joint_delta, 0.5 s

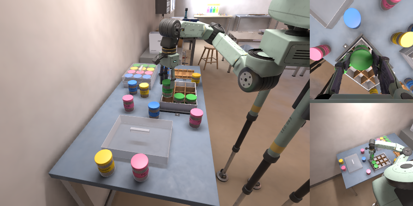R joints 66 106 -69 120 -65 99 12, 606 -13 154, 0 0 -100, 73 -68 0, 54. Torso joints 598. Base. Camera 526 656 506, 18 -80 -58, -98 -21 -1

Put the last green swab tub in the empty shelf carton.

R505463436543438455512498 B500500500
